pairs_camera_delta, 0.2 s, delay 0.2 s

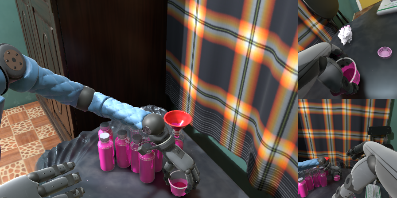R -188 154 510, 9 16 98, 91 -42 -2, 96, tips 17 -13 122, 29 106 123, 6 107 125, -18 107 121. L 98 282 963, -2 89 45, -90 -21 38, 53, tips 17 -11 123, 26 -78 124, 6 -83 125, -15 -76 121. Camera 791, 0 -85 -53

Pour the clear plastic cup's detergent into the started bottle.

R: position x=+0 y=+0 z=+0 | L: position x=+0 y=+4 z=+3 rotation rx=+0.0 ry=+0.1 rz=+0.0 grip=-15 thumb thumb_x=+1 thumb_y=-21 thumb_z=-3 index index_x=-1 index_y=+12 index_z=-2 middle middle_x=+0 middle_y=+8 middle_z=-1 ring ring_x=+0 ring_y=+2 ring_z=+0
